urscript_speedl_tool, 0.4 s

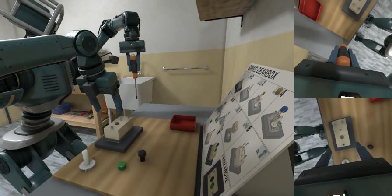R -135 154 460, 11 94 32, 93 1 -36, 76. L -62 50 707, 0 100 -2, -100 0 7, 29. Base. Camera 1159, -2 26 96, 100 6 0

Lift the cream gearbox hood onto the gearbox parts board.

speedl(in_tool([0.055, -0.005, 0.060, 0.00, -0.66, -0.01]), a=5) # right
rq_move(78) # right
speedl(in_tool([0.000, 0.000, 0.000, 0.00, 0.00, 0.00]), a=5) # left
rq_move(253) # left
set_base([0.000, 0.000, 0.000])
